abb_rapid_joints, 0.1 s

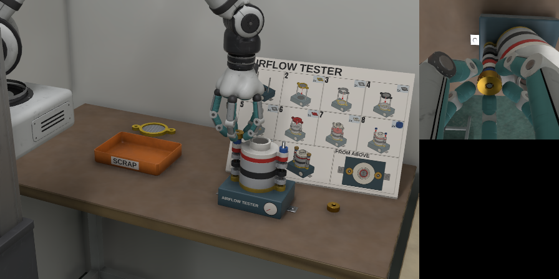R joints 49 29 109 0 42 94, 390 -379 167, 0 0 -100, -80 -60 0, 33, tips 0 -25 147, 24 -7 147, 14 20 146, -14 20 147, -23 -8 146. Torso joints 736. Camera -783 -767 690, 85 33 -40, 37 -93 2
MoveAbsJ [49.1,28.7,109.4,0.1,42.1,94.1], vmax, fine, tool0;
g_MoveTo 33.3;
Set_thumb [0.0,-25.0,147.0];
Set_index [23.7,-7.5,146.9];
Set_middle [14.3,19.5,146.2];
Set_ring [-14.3,20.2,146.8];
Set_little [-23.1,-7.8,146.2];
Set_torso [735.8];

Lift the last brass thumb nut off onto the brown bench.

MoveAbsJ [49.0,28.5,109.6,-0.3,41.8,121.0], vmax, fine, tool0;
g_MoveTo 32.0;
Set_thumb [0.0,-23.0,147.0];
Set_index [22.1,-6.9,146.9];
Set_middle [13.7,18.5,146.7];
Set_ring [-13.3,18.6,146.9];
Set_little [-22.2,-7.4,146.7];
